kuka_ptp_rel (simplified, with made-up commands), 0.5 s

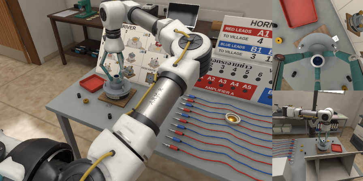R joints 130 24 -100 79 -69 94 -59, 623 -26 923, 0 0 -100, 39 -92 0, 34, tips 0 -23 200, 21 12 200, -20 11 200. Torso joints 151. Base. Camera 0 -333 1385, 75 25 -61, 32 -95 0

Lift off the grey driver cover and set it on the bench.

PTP_REL {A1 1.29, A2 -0.36, A3 -0.50, A4 -0.98, A5 1.23, A6 0.62, A7 -0.67}
GRIP(14.0)
SET_thumb({thumb_x 0.0, thumb_y 12.8, thumb_z -6.5})
SET_index({index_x -17.8, index_y -10.0, index_z -8.8})
SET_middle({middle_x 18.1, middle_y -10.0, middle_z -9.1})
SET_torso({t1 1.6})
